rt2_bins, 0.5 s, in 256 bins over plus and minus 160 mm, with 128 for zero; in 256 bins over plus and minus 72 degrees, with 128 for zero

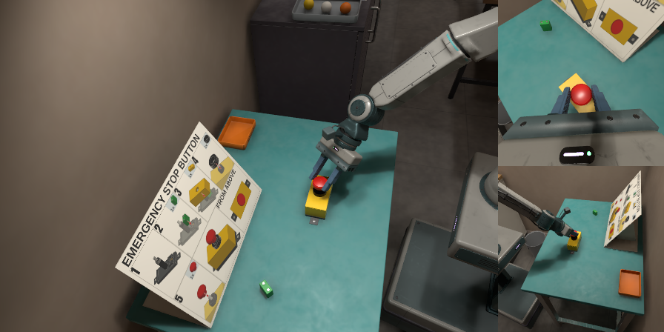R 537 252 102, 28 56 -78, 90 -44 1, 40. Base. Camera 349 817 893, 38 -52 -77, -87 -48 -11

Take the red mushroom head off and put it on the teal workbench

0 127 127 138 128 128 128 184 128 128 128
